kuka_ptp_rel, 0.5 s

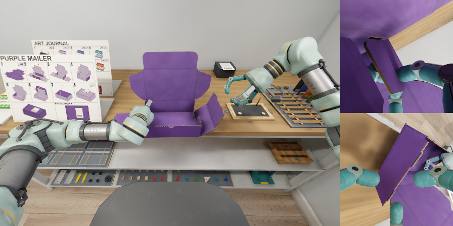R joints 73 46 -44 78 152 -124 -13, 541 -243 146, -3 67 -75, -2 75 67, 47, tips 0 -31 133, 27 16 132, -27 15 132. L joints 71 33 -88 124 42 -112 35, 591 112 54, 91 1 -41, 0 100 1, 0, tips 0 9 133, 4 -5 132, -6 -5 132. Torso joints 232. Base. Head 0 43. Camera 108 -1 473, 73 0 -68, 0 -100 0

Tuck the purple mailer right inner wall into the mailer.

R: PTP_REL {A1 -12.21, A2 -2.10, A3 8.37, A4 -2.81, A5 -3.70, A6 4.23, A7 -10.38}
R: GRIP(47.2)
L: PTP_REL {A1 -0.04, A2 -0.02, A3 -0.06, A4 -0.08, A5 -0.13, A6 0.10, A7 -0.01}
L: GRIP(4.7)
SET_torso({t1 1.0})
